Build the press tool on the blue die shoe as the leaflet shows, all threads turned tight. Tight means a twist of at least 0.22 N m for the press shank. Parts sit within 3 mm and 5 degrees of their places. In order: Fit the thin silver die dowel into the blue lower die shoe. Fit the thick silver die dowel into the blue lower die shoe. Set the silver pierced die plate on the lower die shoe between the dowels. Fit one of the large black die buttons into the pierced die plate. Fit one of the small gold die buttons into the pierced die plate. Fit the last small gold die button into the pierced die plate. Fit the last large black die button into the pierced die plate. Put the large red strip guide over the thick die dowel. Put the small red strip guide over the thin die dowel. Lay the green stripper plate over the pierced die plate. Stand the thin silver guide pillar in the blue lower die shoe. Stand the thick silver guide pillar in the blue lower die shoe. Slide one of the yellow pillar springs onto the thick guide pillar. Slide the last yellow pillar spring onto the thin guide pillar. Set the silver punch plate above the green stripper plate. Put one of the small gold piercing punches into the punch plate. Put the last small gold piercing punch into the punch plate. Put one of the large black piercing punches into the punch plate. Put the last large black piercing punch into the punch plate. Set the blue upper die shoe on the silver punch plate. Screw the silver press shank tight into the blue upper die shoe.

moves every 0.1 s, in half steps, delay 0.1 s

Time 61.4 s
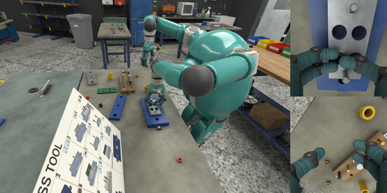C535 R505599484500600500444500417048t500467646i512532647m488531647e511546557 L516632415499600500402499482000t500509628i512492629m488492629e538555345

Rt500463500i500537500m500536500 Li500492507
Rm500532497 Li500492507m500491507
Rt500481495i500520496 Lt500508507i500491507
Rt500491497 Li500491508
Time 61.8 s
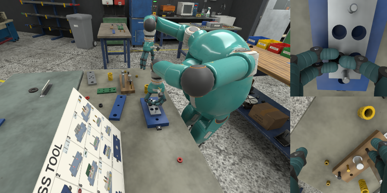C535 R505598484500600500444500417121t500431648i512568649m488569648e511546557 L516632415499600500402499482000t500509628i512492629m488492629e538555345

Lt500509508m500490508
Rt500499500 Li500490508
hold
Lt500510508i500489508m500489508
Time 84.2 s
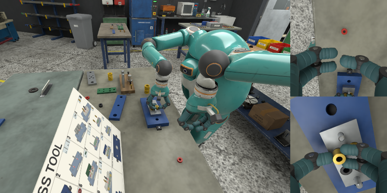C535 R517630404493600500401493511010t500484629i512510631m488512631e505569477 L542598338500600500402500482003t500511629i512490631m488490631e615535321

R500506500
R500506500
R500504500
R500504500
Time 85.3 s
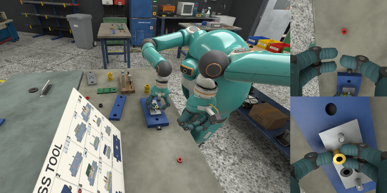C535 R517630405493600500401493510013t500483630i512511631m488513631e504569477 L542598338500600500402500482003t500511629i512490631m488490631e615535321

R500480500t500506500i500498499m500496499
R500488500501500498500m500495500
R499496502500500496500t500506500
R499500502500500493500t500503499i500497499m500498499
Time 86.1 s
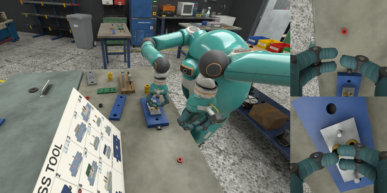C535 R517627405499600500401499511000t500492627i512506628m488507629e504569479 L542598338500600500402500482003t500511629i512490631m488490631e615535321

R502510501i500503502
R499512502
R499512502e500500500
R498518503e500502500
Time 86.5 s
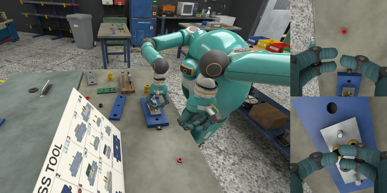C535 R517628405500600499401500510000t500491628i512508629m488508630e504569479 L542597338500600500402500482003t500511629i512490631m488490631e616535321

R498518503t500498502i500502502m500502501
R498524503i500503503
R498526503503500499500t500498503m500503502
R500528504m500503503
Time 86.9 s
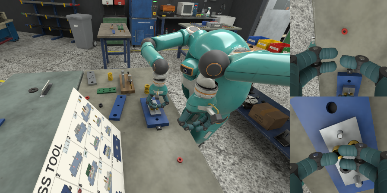C535 R517629405500600499401500510000t500490627i512508628m488508629e504570479 L542598338500600500402500482003t500511629i512490631m488490631e615535321

R500532504t500497504i500504504
R499532502i500504505m500504504
R499532502t500497505
R499532502i500505505
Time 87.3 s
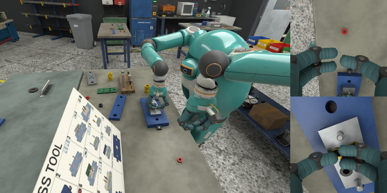C535 R517631405500600499401500510000t500490628i512508629m488508629e504571479 L542598338501600500402500482003t500511629i512490631m488490631e615535321

R501534503t500496506i500505506m500505505
Ri500506506
hold
Rt500495506
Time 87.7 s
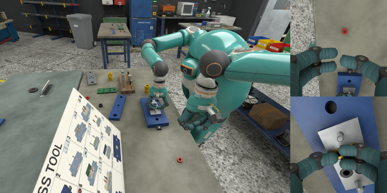C535 R517631405500600499401500510000t500491628i512508629m488508629e504571479 L542598338501600500402500482003t500511629i512490631m488490631e615535321

Ri500507507m500505506
R500532504t500494507m500506506
R499516502
R498496499t500493507i500508507m500506507
R498474499m500506506
R500454500m500504503
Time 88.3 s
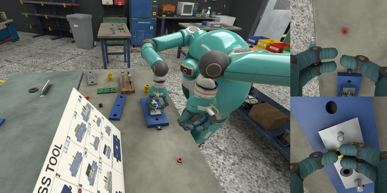C535 R517630405500600500401500510008t500487633i512512634m488512634e504570478 L542598338501600500402501482003t500511629i512490631m488490631e615535321

R500428500t500501497i500497497m500498497
R500418500t500502495i500497495m500498495
R500432500t500494496i500505496m500506496e498456499
R500454500t500490498i500510498m500510498
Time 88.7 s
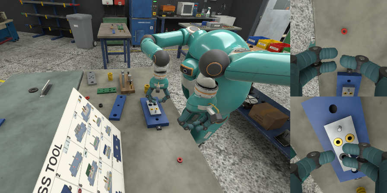C535 R517614405500600500401500510009t500486631i512512632m488512632e503561478 L542597338500600500402500482003t500511629i512490631m488490631e616535321

R499478502t500491499i500509499
hold
R500502500
Rm500501500
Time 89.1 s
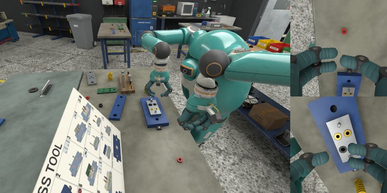C535 R517610405500600500401500510029t500476629i512522631m488522631e503559478 L542597338500600500402500482003t500511629i512490631m488490631e616535321

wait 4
B500500501
B502500508
B505499522
B508498538
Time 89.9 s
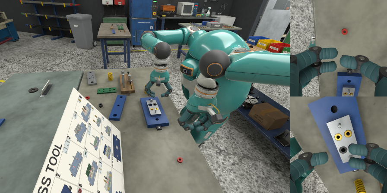C535 R518610404500600500400500509029t500476630i512522631m488522631e502559475 L544597337500600500402500480003t500511629i512490631m488490631e619535322

B511497552
B513497562
B515497568
B515497570
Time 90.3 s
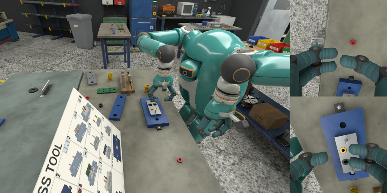C535 R522610391500600500400500492029t500476630i512522631m488522631e494559458 L559597330500600500407500464003t500511629i512490631m488490631e637535327

B515498568
B513498562
B511498552
B508498540
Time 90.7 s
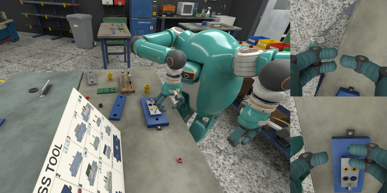C535 R530610377500600500404500473029t500476630i512522631m488522631e490559438 L578598324500600500415500447003t500511629i512490631m488490631e655535336

B505499524
B502499510
hold
hold
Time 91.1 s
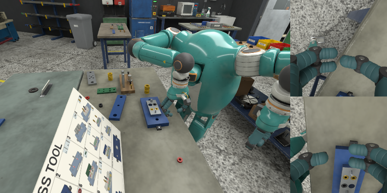C535 R533610373500600500406500467029t500476630i512522631m488522631e490559433 L585598323500600500419500441003t500511629i512490631m488490631e658535339

R500500500
hold
hold
hold
R499498502
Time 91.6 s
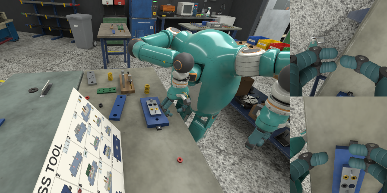C535 R533610373500600500406500467029t500476630i512522631m488522631e490559433 L585598323500600500419500441003t500511629i512490631m488490631e658535339

R493490505
R481482510
R456490521
R433504533
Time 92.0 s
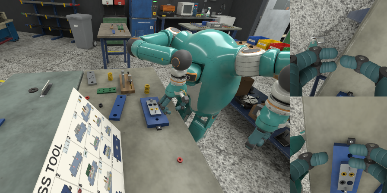C535 R529608375500600500406500467029t500476630i512522631m488522631e486558436 L585598323500600500419500441003t500511629i512490631m488490631e658535339

R416516542
R409520547
R406520547
R406520547
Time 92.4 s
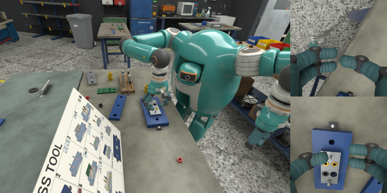C535 R509611385500600500406500467029t500476630i512522631m488522631e474561450 L585598323500600500419500441003t500511629i512490631m488490631e658535339

R406520547
R406520547e466504571
R406520547e471502571
R406520547e475504567
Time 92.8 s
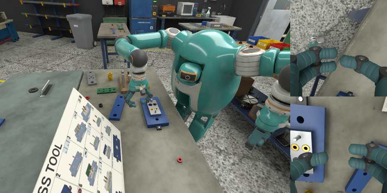C535 R488616395500600500406500467029t500476630i512522631m488522631e466563466 L585597323500600500419500441003t500511629i512490631m488490631e658535339

R406522547
R406520547
R406520547
R406520547
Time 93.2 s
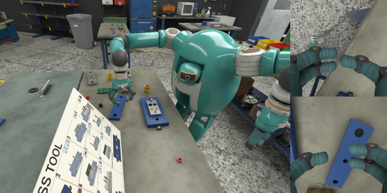C535 R467620405500600500406500467029t500476630i512522631m488522631e462565480 L585598323500600500419500441003t500511629i512490631m488490631e658535339

R404520546
R407520546
R410522545502500501500
R415524543
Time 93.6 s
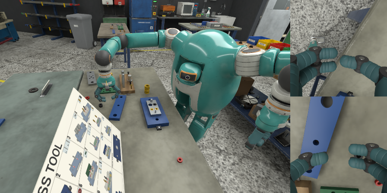C535 R447625415500600500406500467029t500476630i512522631m488522631e461567488 L585598323500600500419500441003t500511629i512490631m488490631e658535339

R438524531e498502515
R464524518
R483514509
hold
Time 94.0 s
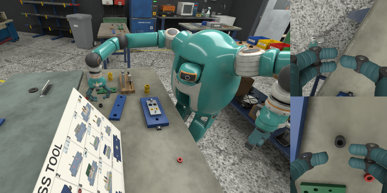C535 R437629420500600500406500467029t500476630i512522631m488522631e461568490 L585598323500600500419500441003t500511629i512490631m488490631e658535339

R500500500
hold
hold
R502512492
R504524486
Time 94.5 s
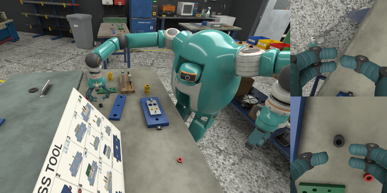C535 R437630419500600500406500467029t500476630i512522631m488522631e461568490 L585598323500600500419500441003t500511629i512490631m488490631e658535339

R502538489
R500542496t500505500i500496500m500496500
R500536500t500512500i500488500m500488500
R501526503t500502499i500499499m500498499
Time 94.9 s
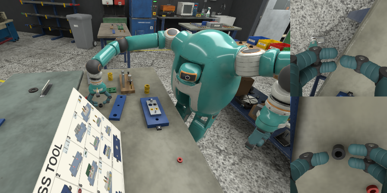C535 R437638418500600501406500467021t500481630i512519631m488518631e462572488 L585598323500600500419500441003t500511629i512490631m488490631e658535339

R500512500t500501500i500498500m500498500
Rt500497500i500499500m500499500
R500500500t500501499i500496499m500496499
Rt500503498i500495498m500495498
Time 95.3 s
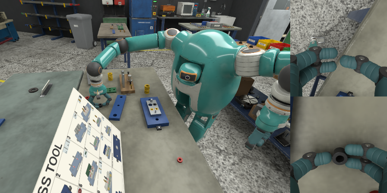C535 R437640418500600500406500467017t500481629i512516630m488515631e462573488 L585598323500600500419500441003t500511629i512490631m488490631e658535339

Rt500505500i500495500m500495500
R500500500t500500501i500501501m500501501
Rt500501500i500500501m500499500
Rt500503498i500498498m500498498
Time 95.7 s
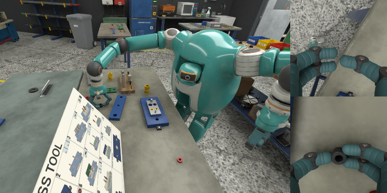C535 R438640418500600500406500467015t500483630i512514631m488514631e462573488 L585598323500600500419500441003t500511629i512490631m488490631e658535339

R500498500t500504497i500497498m500496498
R507482500
R520462498t500505498i500496498m500495498
R549454496500504500500t500504499
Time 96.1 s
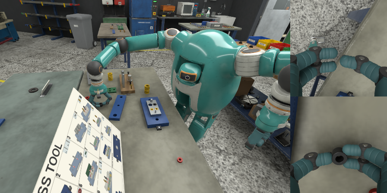C535 R439636418500600500406500467013t500484628i512514630m488513630e461571489 L585598323500600500419500441003t500511629i512490631m488490631e658535339

R576456496500506500500
R595466495498506499500e499480513
R605474494498506499500e499484506
R610482494501506498500
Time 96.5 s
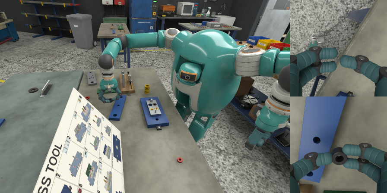C535 R459628417499600499404499471013t500484628i512514630m488513630e461567492 L585597323500600500419500441003t500511629i512490631m488490631e658535339

R610490494501506498500
R609488491500508500500
R610490494501508498500
R611490492501508498500
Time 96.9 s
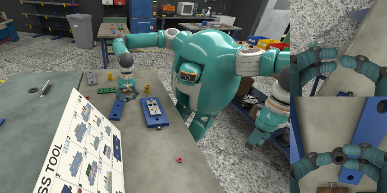C535 R483626416499600500403499476013t500484628i512514630m488513631e461568487 L585598323500600500419500441003t500511629i512490631m488490631e658535339

R608490493501506498500
R596494493501506498500
R581500496498506499500e509502457
R557512498
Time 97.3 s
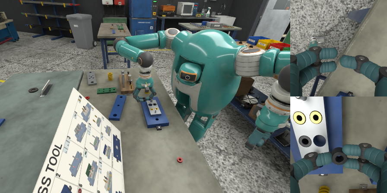C535 R504625415500600500402499481013t500484628i512514630m488513631e463570477 L585598323500600500419500441003t500511629i512490631m488490631e658535339

R532522497501502498500
R514516499
R503506499
hold
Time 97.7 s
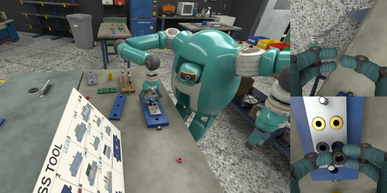C535 R509628414500600500402500481013t500484628i512514630m488513631e464572474 L585598323500600500419500441003t500511629i512490631m488490631e658535339

R500500500
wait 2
R501500498499500502500
R502504497497500505500
R503506495496500507500
R504506493497500510500
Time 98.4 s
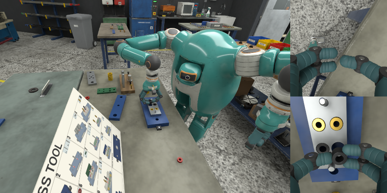C535 R509628414498600499402498482013t500484628i512514630m488513631e464572473 L585598323500600500419500441003t500511629i512490631m488490631e658535339

R503506495498500508500
R499506497
R500504500
R500504500
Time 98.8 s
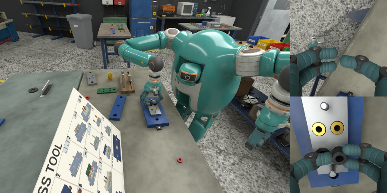C535 R509630413494600497402493482013t500484628i512514630m488513631e465572472 L585598323500600500419500441003t500511629i512490631m488490631e658535339

R500506500
R500506500
R500504500
R500504500
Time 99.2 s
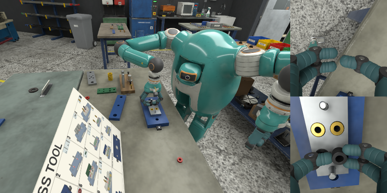C535 R509631413494600497402493482013t500484628i512514630m488513630e465573472 L585598323500600500419500441003t500511629i512490631m488490631e658535339

hold
hold
R500502500t500503500m500496498
R500498500t500501500i500499500m500499500
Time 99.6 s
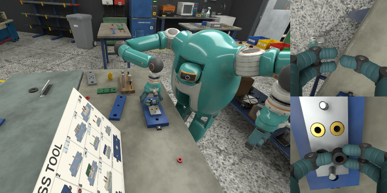C535 R509631413494600497402493482013t500484628i512513630m488513630e465573472 L585598323500600500419500441003t500511629i512490631m488490631e658535339

R500492500t500499500i500501500m500501500
R500484500t500498500i500502500m500502500
R500480500t500497500i500503500m500503500
R500480500t500504499i500497499m500496498
